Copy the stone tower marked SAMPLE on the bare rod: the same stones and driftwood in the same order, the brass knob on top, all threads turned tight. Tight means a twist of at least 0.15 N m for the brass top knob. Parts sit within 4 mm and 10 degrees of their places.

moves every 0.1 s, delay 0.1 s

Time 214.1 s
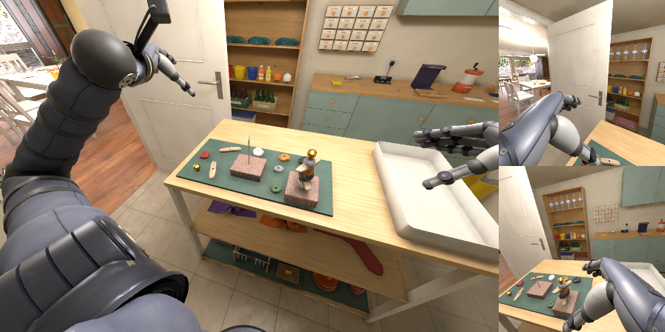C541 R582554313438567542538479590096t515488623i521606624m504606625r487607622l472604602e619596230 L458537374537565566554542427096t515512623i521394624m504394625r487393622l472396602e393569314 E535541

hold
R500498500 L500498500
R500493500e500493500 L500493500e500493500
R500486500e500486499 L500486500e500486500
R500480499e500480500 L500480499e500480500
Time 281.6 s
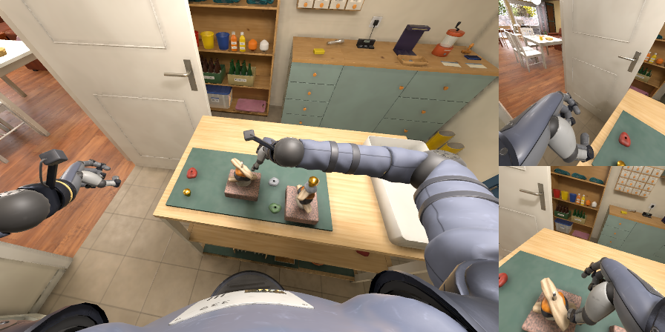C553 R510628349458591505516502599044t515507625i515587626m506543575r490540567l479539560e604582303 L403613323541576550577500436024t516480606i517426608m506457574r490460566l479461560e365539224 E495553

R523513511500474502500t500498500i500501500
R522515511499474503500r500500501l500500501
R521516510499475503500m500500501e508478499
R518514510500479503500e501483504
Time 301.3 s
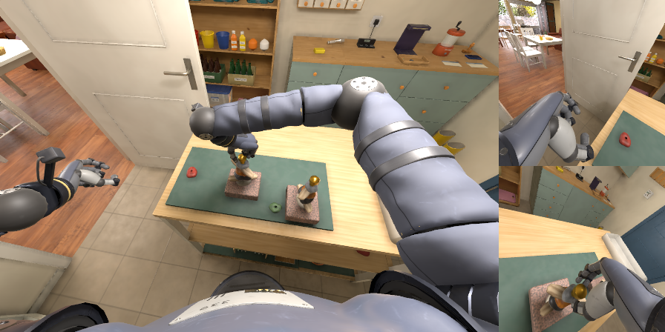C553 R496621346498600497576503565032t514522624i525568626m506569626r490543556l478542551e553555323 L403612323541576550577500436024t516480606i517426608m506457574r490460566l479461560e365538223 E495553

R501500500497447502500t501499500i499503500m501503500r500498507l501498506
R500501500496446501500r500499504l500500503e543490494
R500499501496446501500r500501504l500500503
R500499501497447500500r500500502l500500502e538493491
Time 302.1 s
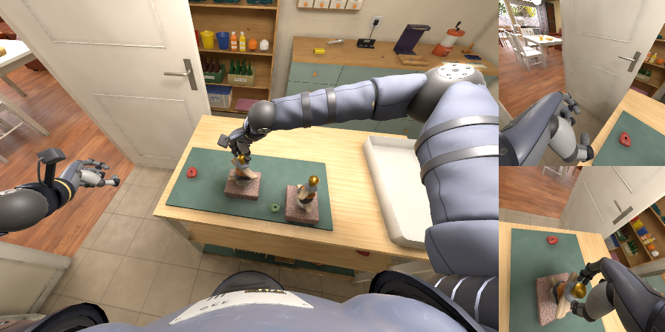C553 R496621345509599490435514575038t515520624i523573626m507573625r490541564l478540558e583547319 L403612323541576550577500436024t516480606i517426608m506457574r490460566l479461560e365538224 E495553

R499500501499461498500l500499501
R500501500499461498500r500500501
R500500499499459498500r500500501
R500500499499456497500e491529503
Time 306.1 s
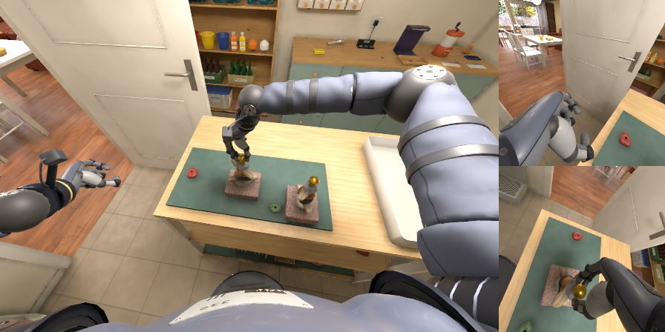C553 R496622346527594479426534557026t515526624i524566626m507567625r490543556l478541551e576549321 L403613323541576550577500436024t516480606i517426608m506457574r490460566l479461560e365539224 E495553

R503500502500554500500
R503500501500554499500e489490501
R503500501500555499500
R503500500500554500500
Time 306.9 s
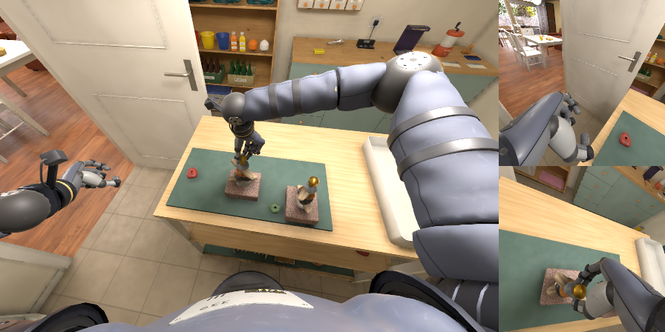C553 R496622346476594475564534569026t514526624i524566626m507567625r490543556l478541551e567544322 L403613323541576550577500436024t516480606i517426608m506457574r490460566l479461560e365539224 E495553

R501500498499542500500t501502500i500499500m500499500
R500500498500526499500t500499500i500501500m500501500
R500500499500502500500t500498500i500503500m500502500
R499500501500479500500t500496500i500504500m500503500
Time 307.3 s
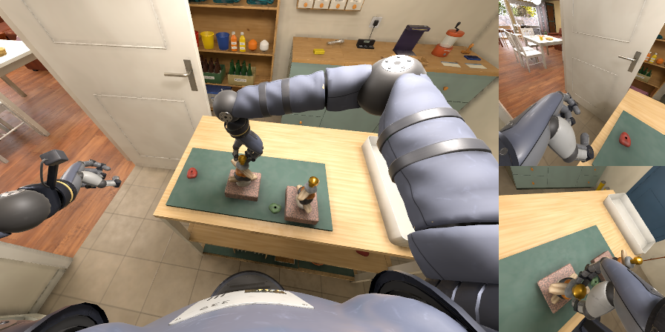C553 R496622346468594490590534528029t514525624i524567626m507569626r490543556l478541551e562545322 L403613323541576550577500436024t516480606i517426608m506457574r490460566l479461560e365539224 E495553

R499500502500461500500t500496500i500504500m500504500
R499500502500450500500m500504500e514495498
R498500502500447500500t501499500i500503500m500502500r500498502l500499502
R498499502500446500500r500499504l501497503e514498498
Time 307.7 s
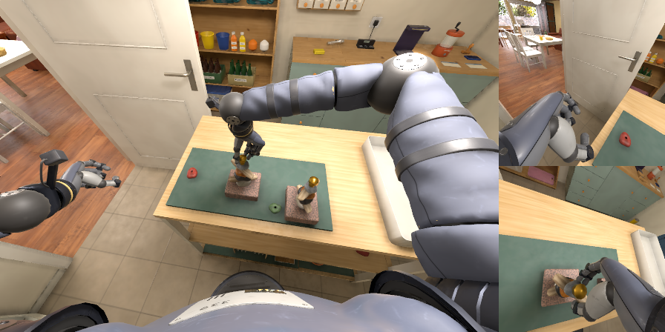C553 R496622346480594473556534575037t514521624i524572626m507573626r490543556l478541551e566544322 L403613323541576550577500436024t516480606i517426608m506457574r490460566l479461560e365539224 E495553

R497499501500446500500r500498507l500498505
R497500500500446500500e514502498
R498500499500446500500r500500504l500500502
R498500498500446501500r500500502l501500502e512504498
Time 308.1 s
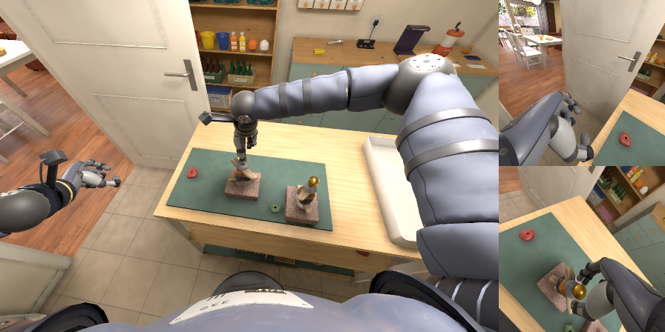C553 R496622346507594466483535592038t515521624i524573626m507573626r490541563l478539556e572545321 L403613323541576550577500436024t516480606i517426608m506457574r490460566l479461560e365539224 E495553

R498500498500446501500i500499500r500500502
R498500498500446500500
R499500498500446500500r500500502l500500502
R499500498500446500500r500499501
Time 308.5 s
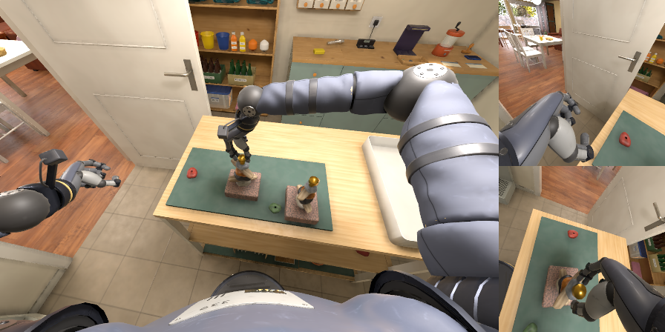C553 R495622346530594482420535549037t515521624i524573626m507573626r490541565l479539558e575548321 L403613323541576550577500436024t516480606i517426608m506457574r490460566l479461560e365539224 E495553

R500500497500446500500r500499501e493510502
R500500497500446500500
R501500497500446501500
R502501496500446500500
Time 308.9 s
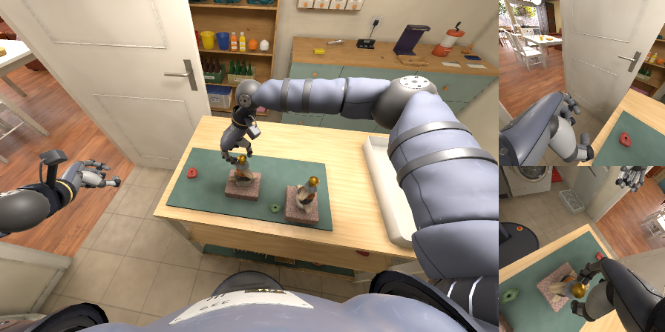C553 R495622346533594509410535474037t515521624i524572626m507573626r490540566l479539559e573553321 L403613323541576550577500436024t516480606i517426608m506457574r490460566l479461560e365539224 E495553

R502500498500446500500e485505502
R502500498500445500500
R503500498500445500500
R503500499500446500500e484499502
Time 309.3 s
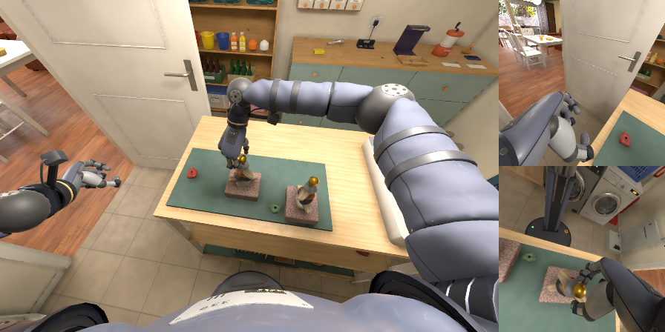C553 R496622345515594531459534416037t515521624i524572626m507573626r490540566l479539559e567557322 L403613323541576550577500436024t516480606i517426608m506457574r490460566l479461560e365539224 E495553

R503500500500446500500
R503500501500446499500
R503500501500446499500e492495500
R503500501500449500500t500505500i500493500m500494500
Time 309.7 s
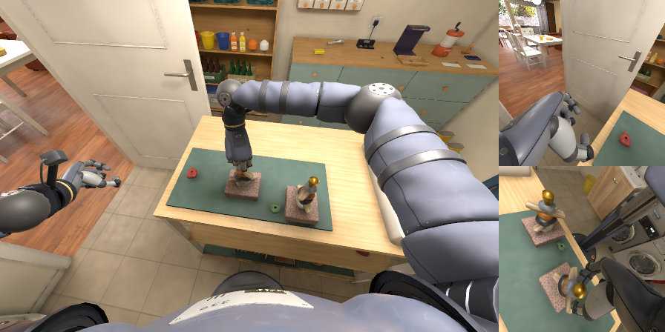C553 R496622345487594532535534413037t515521624i524572626m507573626r490540566l479539559e562557323 L403613323541576550577500436024t516480606i517426608m506457574r490460566l479461560e365539224 E495553

R501500501500459500500
R501499501500471500500t500505500i500493500m500494500e498495501
R500499501500485500500t500504500i500497499
R500500501t500502500i499496499m500498499
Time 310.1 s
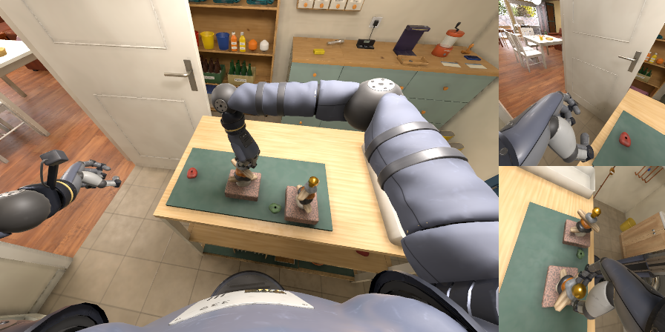C553 R496622345472594520576534444028t515525625i524568626m507568626r490540566l479539559e561555323 L403613323541576550577500436024t516480606i517426608m506457574r490460566l479461560e365539224 E495553

Rt500506498i499494498m499496498r500500498l500500499
Rt501509497i499492498m499494497r500500497l501500497
R500500500500503500500t500506498i499493498m500496498
R499499500500513500500i499494499m500496499r500500497
R499499499500525500500r500500497l500500498
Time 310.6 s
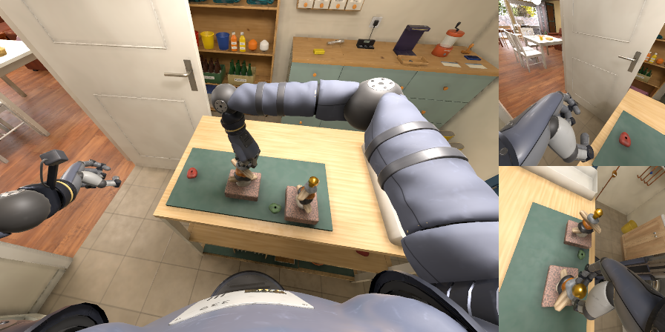C553 R496622345473594520575534444026t515526624i524566626m506567625r490540563l479539557e560555323 L403613323541576550577500436024t516480606i517426608m506457574r490460566l479461560e365539224 E495553

R498499498500539500500t502506499l500500498e502502500
R497499499500550500500r500500497l500501498
R497499499500553500500t502507499r500500497l501501498
R497499500500554500500t502507499i499493498m500495498l501501498e511502499
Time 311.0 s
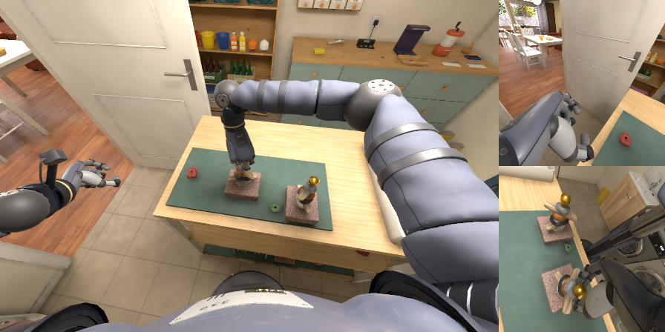C553 R496622345488594532534534412026t514526624i524567626m506568626r490540560l479539555e561556323 L403612323541576550577500436024t516480606i517426608m506457574r490460566l479461560e365539224 E495553

R497500501500554500500t501508498r500501498l500501498
R497500501501554500500t501507498
R497499502501554501500t501508498i498493498e515497499
R498499503500554501500r499501499l500501499
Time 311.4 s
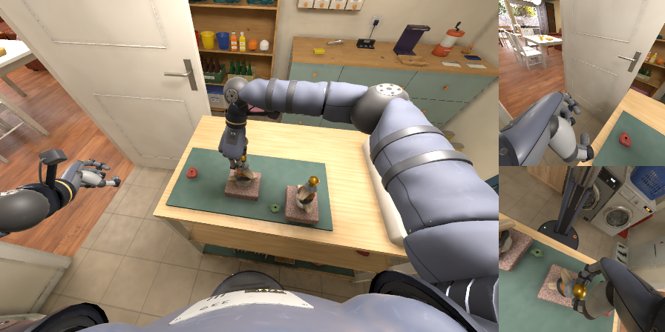C553 R496622345516594531458535416026t515526624i525566626m506567625r491541558l479541552e566558323 L403612323541576550577500436024t516480606i517426608m506457574r490460566l479461560e365539224 E495553

R498499503500554501500e517491498
R499500503501554500500
R499499503500554500500r500501499
R500499504500554500500e509487498
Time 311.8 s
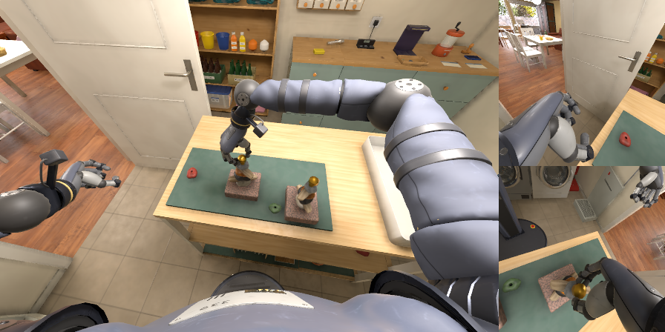C553 R496622346533594509410535475026t515526624i524567626m506567625r490541557l478542551e572554322 L403613323541576550577500436024t516480606i517426608m506457574r490460566l479461560e365539224 E495553

R501499503500554500500e507485498
R501499503500554500500
R502499503500554500500e499485499
R502499502501555500500
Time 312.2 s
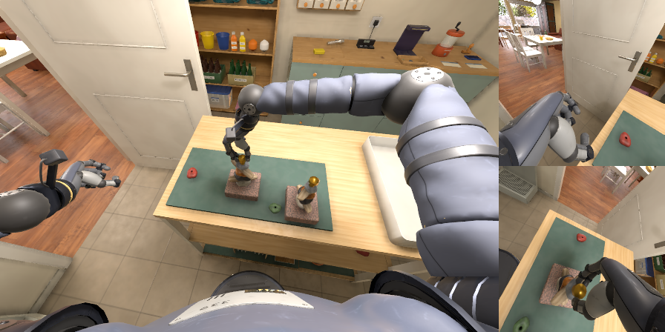C553 R496622346530594481420535549026t515526624i524566626m506567625r490542556l478542551e576549321 L403613323541576550577500436024t516480606i517426608m506457574r490460566l479461560e365539224 E495553

R502499502501555500500
R503499501500554500500e490492501
R503499500500554500500
R503499500500554500500e485496502
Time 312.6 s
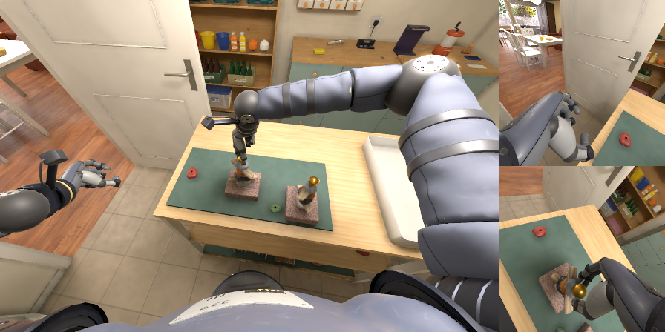C553 R496622346506594466483534592026t515526624i524566626m506567625r490542556l478542551e573544321 L403613323541576550577500436024t516480606i517426608m506457574r490460566l479461560e365539224 E495553

R503499499500554500500
R503499499500555500500e484499502
R502500498499555500500
R502500498499551500500t501507499i499495499m500497499
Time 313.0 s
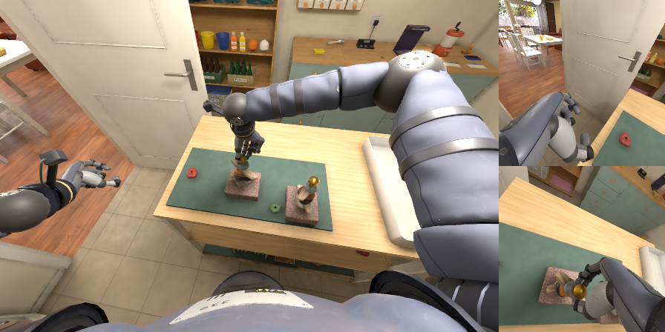C553 R496622346479594473557534575026t514526624i524566626m506567625r490542556l478542551e567544322 L403613323541576550577500436024t516480606i517426608m506457574r490460566l479461560e365539224 E495553

R501499498500541500500t501502500i500499500m500499500e489502501
R500499498500527499500t500499500i500501500m500501500
R499499500500503500500t501498500i500503500m500502500
R499500501499479500500t501497500i500504500m500503500
